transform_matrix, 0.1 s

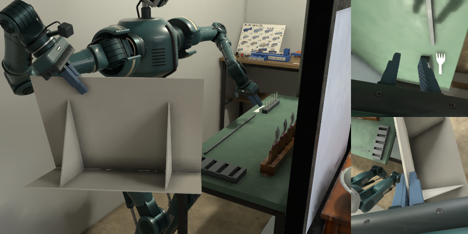R 259 -557 392, 37 46 -81, 47 -84 -26, 3. L 334 453 85, 38 46 -80, -87 47 -15, 32. Base. Camera 915 -1136 623, -52 78 -34, 84 55 -1
right matrix: 0.800 0.475 0.366 0.259 0.290 -0.841 0.458 -0.557 0.525 -0.260 -0.811 0.392; gripper: 0.003
left matrix: -0.307 -0.872 0.382 0.334 -0.756 0.467 0.459 0.453 -0.579 -0.148 -0.802 0.085; gripper: 0.032
base: 0.000 0.000 0.000

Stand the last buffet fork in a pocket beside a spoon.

right matrix: 0.797 0.477 0.371 0.259 0.288 -0.839 0.461 -0.557 0.531 -0.261 -0.806 0.393; gripper: 0.000
left matrix: -0.232 -0.936 0.264 0.317 -0.826 0.333 0.455 0.503 -0.514 -0.113 -0.850 0.078
